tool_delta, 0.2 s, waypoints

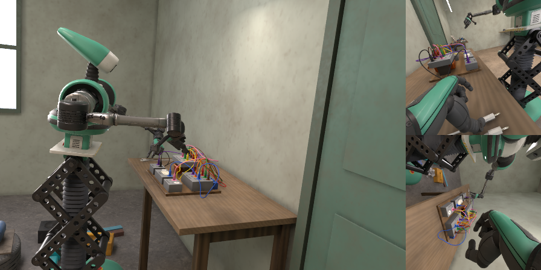R -54 284 1293, 53 68 51, -61 -11 79, 10, tips 17 30 106, 17 65 108, 6 43 74, -10 40 66, -21 39 60. L -292 503 2049, -33 85 -41, -47 23 85, 47, tips 15 -5 122, 15 -89 123, 7 -44 74, -9 -40 66, -22 -39 60. Base. Camera 545, 2 16 99, 100 -9 0

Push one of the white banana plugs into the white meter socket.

R500500500500500500501t500499500i500500499m500500500r500500499l500500500 L500500500500500500499t500500500m500500500r500501500l500500500 B500500500
